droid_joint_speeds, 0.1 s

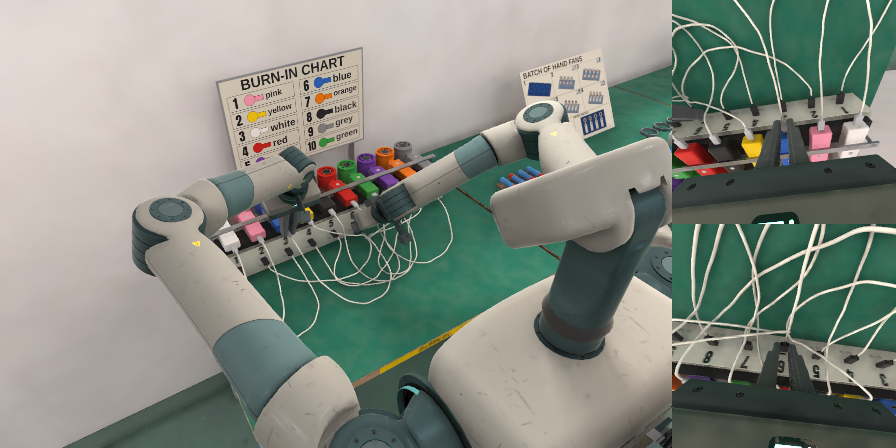R joints 98 31 -120 105 -139 59 -83, 757 -164 855, 68 0 -73, 0 100 0, 16. L joints 102 16 -107 83 -99 68 -110, 763 45 930, 39 0 -92, 0 100 0, 12. Torso joints 644. Base. Camera -98 348 1657, 70 -36 -62, -49 -87 -5

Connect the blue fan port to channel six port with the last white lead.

[-0.01, -0.03, 0.01, -0.09, 0.03, -0.04, -0.04, 1.00, -0.01, -0.01, 0.01, -0.09, 0.02, -0.01, -0.08, 1.00, 0.000, 0.000, 0.000, 0.00]
